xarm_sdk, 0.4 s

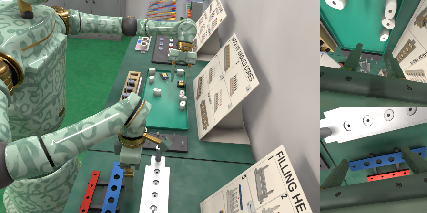R 508 -355 100, 0 0 -100, 0 -100 0, 110. L 631 121 116, -8 -53 -84, 99 -14 0, 46. Base. Camera 581 -816 678, -2 80 -60, 100 6 5
right.set_servo_cartesian([507.9, -355.1, 99.8, 179.9, 0.0, 0.0])
right.set_gripper_position(850)
left.set_servo_cartesian([630.7, 121.2, 116.2, 180.0, 32.3, 81.8])
left.set_gripper_position(358)
base.move(0.0, 0.0, 0.0)

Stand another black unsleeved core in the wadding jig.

right.set_servo_cartesian([507.6, -354.9, 102.7, 180.0, 0.0, 0.0])
left.set_servo_cartesian([630.8, 121.5, 110.2, 179.9, 32.4, 82.0])
